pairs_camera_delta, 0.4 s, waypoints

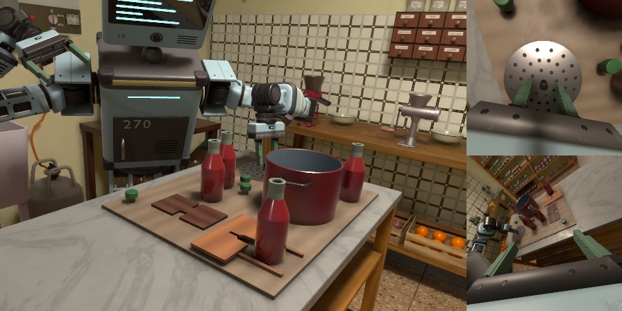R -436 -227 921, 77 62 -16, -57 55 -61, 110. L 107 16 1120, 2 99 16, -86 10 -50, 44. Base. Camera 393, 6 -95 -30

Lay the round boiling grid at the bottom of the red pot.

R: position x=+0 y=+0 z=+0 | L: position x=-1 y=+14 z=+4 rotation rx=-0.2 ry=+0.0 rz=+0.0 | base forward=+0 left=+0 turn_left=+0.0
